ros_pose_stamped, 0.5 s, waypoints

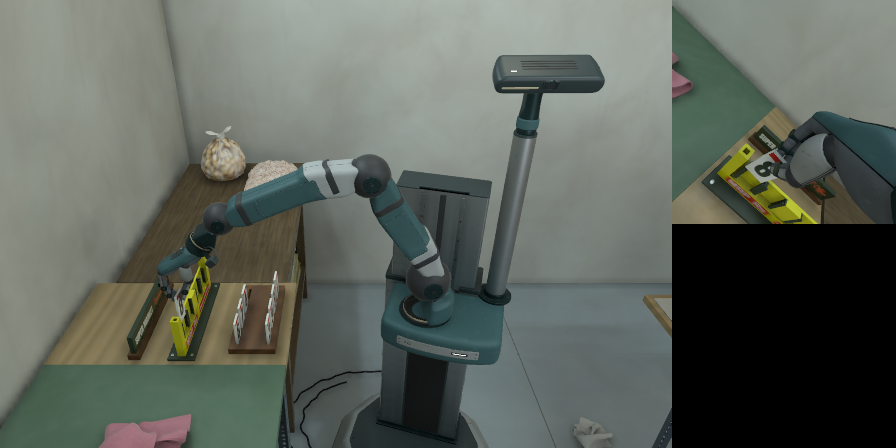R 320 -574 1012, 4 -4 -100, 36 -93 5, 2, tips 15 38 123, 21 55 124, 5 54 124. Base. Camera 1122 105 1803, -81 -27 -52, -31 95 -1
pose: {position: {x: 0.3203, y: -0.5738, z: 1.0118}, orientation: {x: 0.983, y: 0.182, z: 0.018, w: 0.022}}
gripper: {position: 0.0015}
thumb: {thumb_x: 0.0152, thumb_y: 0.0382, thumb_z: 0.1232}
index: {index_x: 0.0207, index_y: 0.0552, index_z: 0.1243}
middle: {middle_x: 0.0046, middle_y: 0.0542, middle_z: 0.1242}
base: {forward: 0.0000, left: 0.0000, turn_left: 0.000}

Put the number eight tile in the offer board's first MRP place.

pose: {position: {x: 0.3161, y: -0.5797, z: 1.0107}, orientation: {x: 0.983, y: 0.182, z: 0.014, w: 0.023}}
gripper: {position: 0.0005}
thumb: {thumb_x: 0.0146, thumb_y: 0.0465, thumb_z: 0.1206}
index: {index_x: 0.0204, index_y: 0.0506, index_z: 0.1226}
middle: {middle_x: 0.0048, middle_y: 0.0504, middle_z: 0.1224}
